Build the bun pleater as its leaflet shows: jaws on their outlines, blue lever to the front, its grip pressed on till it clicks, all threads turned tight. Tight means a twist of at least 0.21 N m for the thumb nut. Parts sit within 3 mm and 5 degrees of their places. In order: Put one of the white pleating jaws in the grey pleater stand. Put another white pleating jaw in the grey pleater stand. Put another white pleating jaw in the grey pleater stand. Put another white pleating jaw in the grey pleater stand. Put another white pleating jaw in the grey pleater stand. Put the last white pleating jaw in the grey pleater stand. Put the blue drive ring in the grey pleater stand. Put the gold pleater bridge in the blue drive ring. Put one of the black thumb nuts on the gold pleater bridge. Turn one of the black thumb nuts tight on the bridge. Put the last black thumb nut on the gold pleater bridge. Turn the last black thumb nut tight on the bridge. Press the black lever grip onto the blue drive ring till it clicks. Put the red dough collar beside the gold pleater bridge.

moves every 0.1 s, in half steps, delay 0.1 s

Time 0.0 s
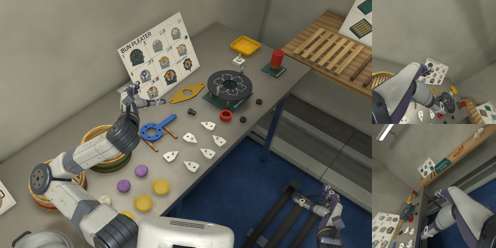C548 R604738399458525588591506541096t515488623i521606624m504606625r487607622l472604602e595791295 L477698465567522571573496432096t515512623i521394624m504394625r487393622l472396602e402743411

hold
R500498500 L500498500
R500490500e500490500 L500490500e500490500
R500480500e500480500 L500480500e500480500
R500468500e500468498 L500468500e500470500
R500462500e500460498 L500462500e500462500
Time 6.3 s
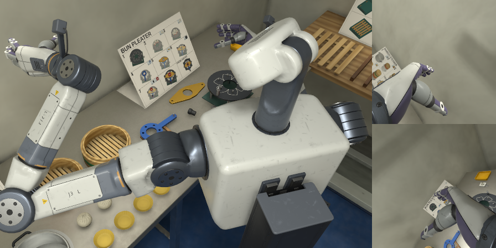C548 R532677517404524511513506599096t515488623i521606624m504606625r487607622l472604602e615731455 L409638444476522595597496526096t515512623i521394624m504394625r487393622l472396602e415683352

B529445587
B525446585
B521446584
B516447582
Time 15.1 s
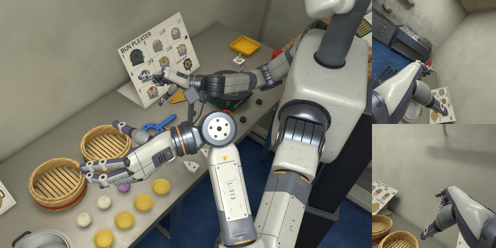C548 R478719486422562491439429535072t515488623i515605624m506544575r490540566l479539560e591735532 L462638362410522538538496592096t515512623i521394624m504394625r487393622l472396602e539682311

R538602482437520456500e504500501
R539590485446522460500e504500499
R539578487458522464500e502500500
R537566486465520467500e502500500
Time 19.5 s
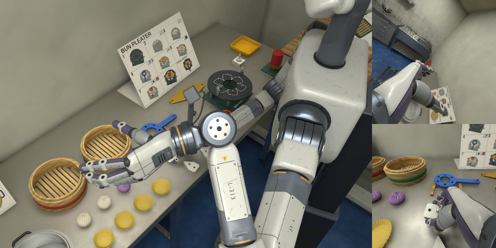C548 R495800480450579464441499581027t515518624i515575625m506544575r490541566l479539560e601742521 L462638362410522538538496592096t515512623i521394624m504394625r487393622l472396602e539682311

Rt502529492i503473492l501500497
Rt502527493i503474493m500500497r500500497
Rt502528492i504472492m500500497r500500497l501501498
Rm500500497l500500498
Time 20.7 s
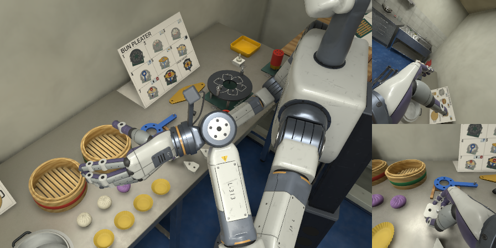C548 R495793481450579465442499581023t515520624i515573625m506544564r490541557l478541552e601741523 L462638362410522538538496592096t515512623i521394624m504394625r487393622l472396602e539682311

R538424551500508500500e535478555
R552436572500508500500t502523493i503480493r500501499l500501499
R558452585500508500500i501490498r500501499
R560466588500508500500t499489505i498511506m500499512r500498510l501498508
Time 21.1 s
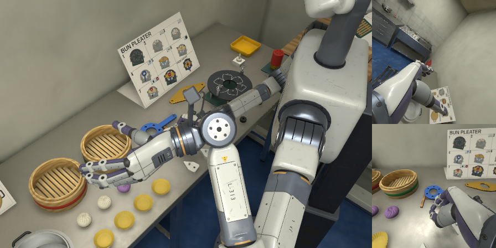C548 R504779492448579467446499584000t516542619i517552620m506545562r490542556l478542551e608737533 L462638361410522538538496592096t515512623i521394624m504394625r487393622l472396602e539683311

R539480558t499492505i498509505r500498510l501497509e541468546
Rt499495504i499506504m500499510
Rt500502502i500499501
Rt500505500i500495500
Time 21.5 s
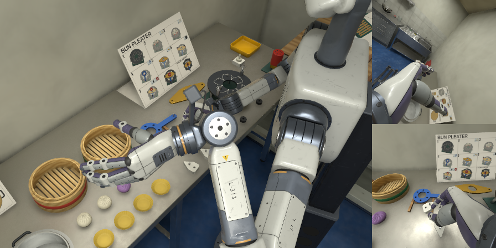C548 R510775502447579469448499586002t515535624i516560626m506544574r490540566l479539560e617731542 L463637362410521538538496592096t515512623i521394624m504394625r487393622l472396602e539683311

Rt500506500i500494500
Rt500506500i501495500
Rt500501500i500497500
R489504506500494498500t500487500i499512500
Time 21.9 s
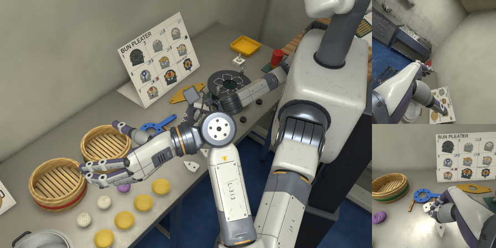C548 R510775502447579469448499586000t515541625i516554626m506543574r490540566l479539560e617731542 L462638362410522538538496592096t515512623i521394624m504394625r487393622l472396602e539682311

R473512515501488494500
R466516520502478490500
R468514519502470488500
R470512519502466486500
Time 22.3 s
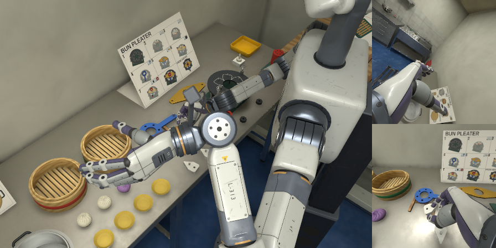C548 R505778504455582464439501579011t515528625i515566626m506543574r490540566l479539560e613729545 L462638361410522538538496592096t515512623i521394624m504394625r487393622l472396602e539682311

R473512517503466484500
R473512517505466485500
R473512515507466485500
R471514515507464485500e444458531
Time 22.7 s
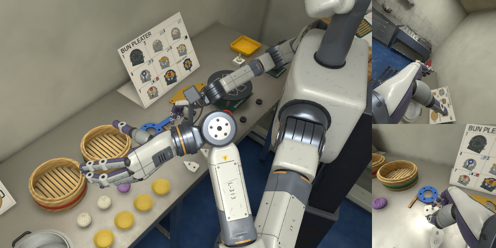C548 R500781507473587458422506562013t515527625i515566626m506543574r490540566l479539560e604722553 L463638362410522538538496592096t515512623i521394624m504394625r487393622l472396602e539682311

R473516514506464487500e443458526
R475520514506466487500
R482524509506470487500
R487518506506478491500
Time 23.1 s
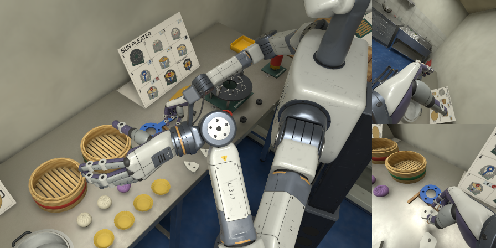C548 R495785510492590458410512542013t515527625i515566626m506543574r490540566l479539560e593714557 L462638362410522538538496592096t515512623i521394624m504394625r487393622l472396602e539682311

hold
hold
hold
hold
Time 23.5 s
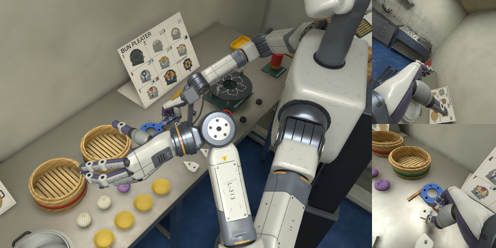C548 R495787511498591459408514536013t515527625i515566626m506543574r490540566l479539560e588712558 L462638362410522538538496592096t515512623i521394624m504394625r487393622l472396602e539682311

hold
hold
R498518500504500499500
R496532499507500497500
R496536497507498497500
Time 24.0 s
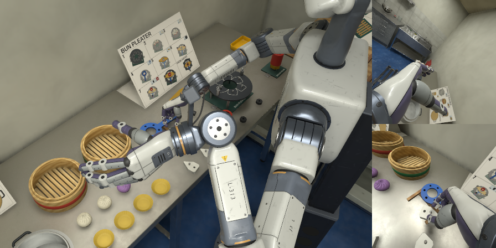C548 R494788511498592460408514536013t515527625i515566626m506543574r490540566l479539560e588713557 L462638362410522538538496592096t515512623i521394624m504394625r487393622l472396602e539682311

R498526500505500497500
R500514500502500498500
hold
hold
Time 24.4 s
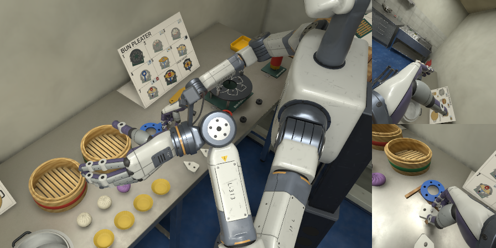C548 R494793511500593463408514537013t515527625i515566626m506543574r490540566l479539560e586715555 L462638362410522538538496592096t515512623i521394624m504394625r487393622l472396602e539682311

R500500500t500506500i500493500
hold
Rt500506500i501492500
Rt500505500i501492500
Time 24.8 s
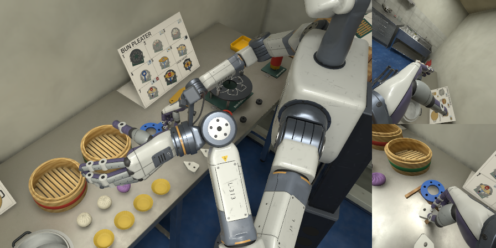C548 R494793511500593463408514536005t515532625i515561626m506543574r490540566l479539560e586715555 L462638362410522538538496592096t515512623i521394624m504394625r487393622l472396602e539682311

Rt500505500i501493500
Rt500505500i501492499
Rt500505500i501496499
Rt501509497i502488496m500500499r500500499l500500499
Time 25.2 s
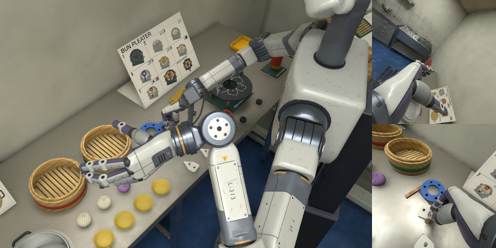C548 R494793511500593463408514536000t515536625i516555626m506543574r490540566l479539560e586715555 L462638362410522538538496592096t515512623i521394624m504394625r487393622l472396602e539682311

Rt502519492i504480491m500500497r500500497l500500497
Rt502521491i503480491l501500497
Rt501515494i502490496m500500497r500500497
Rt501513496i502490496m500500497r500500497l501500498
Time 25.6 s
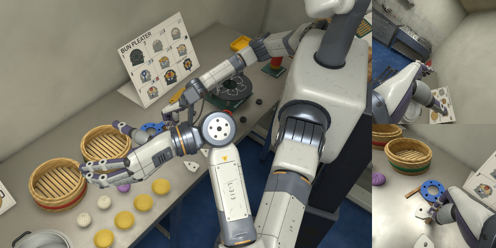C548 R494793511500593463408514536000t515540623i517548624m506543572r490540563l479539557e586715555 L462638362410522538538496592096t515512623i521394624m504394625r487393622l472396602e539682311

Rt502514496i502488495m500500497l500500498
R500494500t502515495i502485494m500500497r500501498
R500488500t502516494i500484493m500500497r500501498l500501498
R504482503497502504500t502516493i498484492
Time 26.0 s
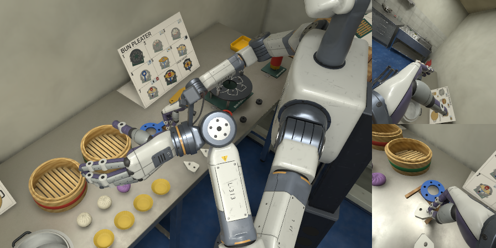C548 R494793511500593463408514536000t515541624i520549625m506544568r490540561l479539555e586715555 L462638362410522538538496592096t515512623i521394624m504394625r487393622l472396602e539682311

R508476503495506507500t503512496i500488495m500501498r500501498
R515470505490512512500t502510497i499491496m500500497r500501497l500501498
R523464506487516516500t502503499i499498499m500500497
R521474506490512512500t502503499m500500499r500501498
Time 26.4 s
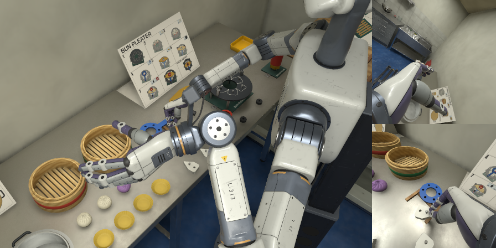C548 R496787511492591459409511541000t513540624i517549625m506544565r490542558l479541553e591714557 L462638362410522538538496592096t515512623i521394624m504394625r487393622l472396602e539682311

Rt502503499i501498499m500500501r500500501l500500501
R500498500m500500503r500500502
Rm500500503l500499502
Rr500500502
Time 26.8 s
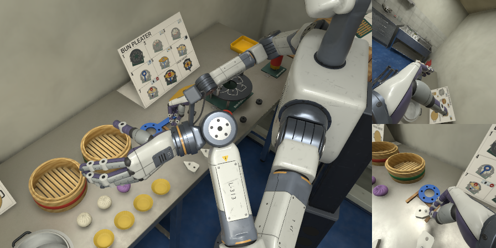C548 R498785512487589456411508544000t514540624i518551625m506544566r490542559l478541553e597715558 L463638362410522538538496592096t515512623i521394624m504394625r487393622l472396602e539682311

Rt501503499
Rm500500501
hold
Rl501500501
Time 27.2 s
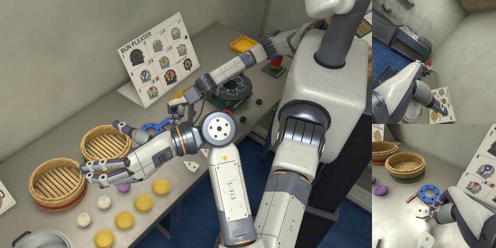C548 R498785512487589456411508544000t514540624i518551625m506544568r490542560l478540554e597715558 L463638362410522538538496592096t515512623i521394624m504394625r487393622l472396602e539682311

hold
hold
R502520490500492498500t501501499i500499500
R503536484501484496500t501499499i500502500m500500502r500500502l500500502e476498496
R500530486t500485500i498517501m500500505r499500503l500499503
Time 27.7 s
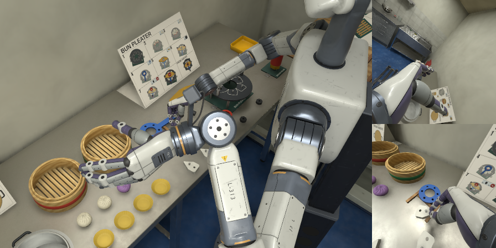C548 R498786511488589456410509542000t514540624i518551625m506544568r490542560l479540555e596715558 L462638362410522538538496592096t515512623i521394624m504394625r487393622l472396602e539682311

R499510496502496498500t501470501i498529501m500500506r499501503l500498503
Ri498530500r500500502l500499503
Rt501483500i499519499r500500502
hold
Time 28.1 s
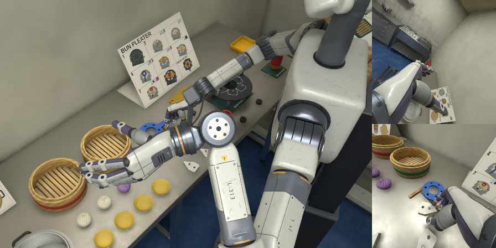C548 R498790510492590457408510538029t515516625i516576627m506544574r490542564l479538558e594715557 L462638362410522538538496592096t515512623i521394624m504394625r487393622l472396602e539682311

Ri500501500r500499501
hold
Rr500499501
Rt500501500r500499501
hold
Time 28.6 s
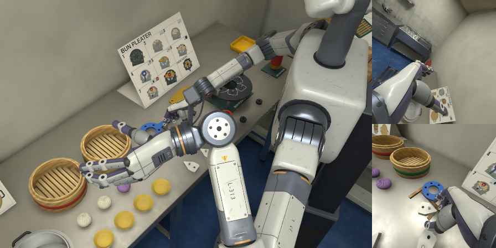C548 R498790510492590457408510538037t515511624i516583626m506544574r490540566l479539560e594715557 L462638362410522538538496592096t515512623i521394624m504394625r487393622l472396602e539682311

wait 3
R500510500
R500520500
R500524500
R500524502
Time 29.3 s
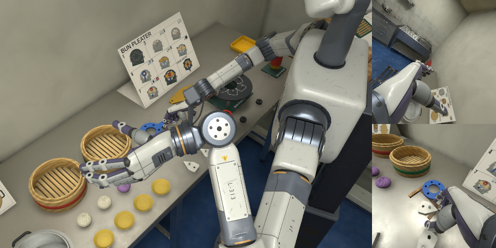C548 R498792509492590457408510538037t515511624i516583626m506544574r490540566l479539560e594715556 L462638362410522538538496592096t515512623i521394624m504394625r487393622l472396602e539682311

R500524500498498500500
R500524500
R501514496
R503506492
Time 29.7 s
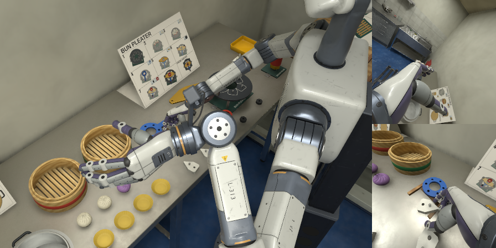C548 R498797510492589456408510537037t515511624i516583626m506544574r490540566l479539560e593717555 L462638362410522538538496592096t515512623i521394624m504394625r487393622l472396602e539682311

R504500491
R506500489
R506500489
R504500491
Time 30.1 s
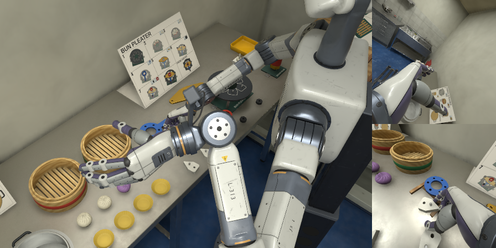C548 R499797507493589456408510537037t515511624i516583626m506544574r490540566l479539560e593718554 L462638362410522538538496592096t515512623i521394624m504394625r487393622l472396602e539682311

R504500491
R504500491
hold
hold
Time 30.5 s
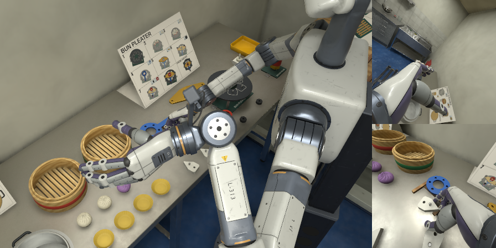C548 R500797506492589456408510537037t515511624i516583626m506544574r490540566l479539560e594719553 L462638362410522538538496592096t515512623i521394624m504394625r487393622l472396602e539682311

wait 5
R496500499502504502500
R492500497504510503500
R491500494503512505500
R489500496503510505500
